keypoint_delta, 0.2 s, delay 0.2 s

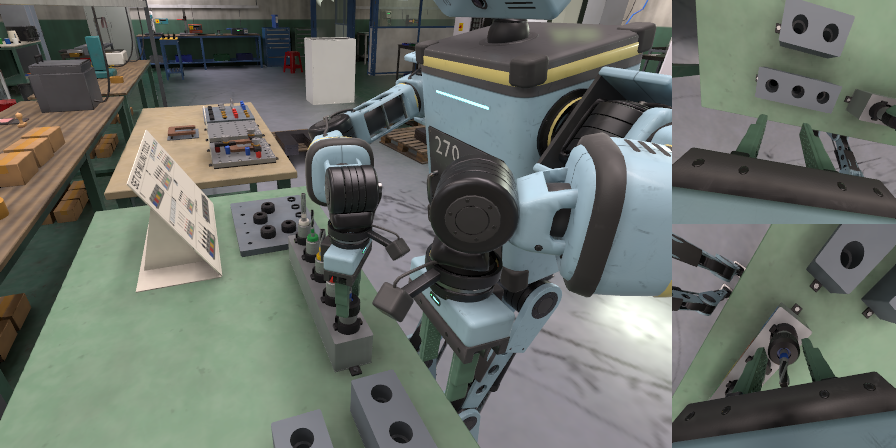R 24 442 533, 0 100 0, -35 0 -94, 49. L 122 355 309, 0 100 0, -31 0 95, 46. Base. Camera 1413, 0 48 88, 100 -1 0

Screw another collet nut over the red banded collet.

R500493500502500506498500494 L500500500500501500500501500 B500500500
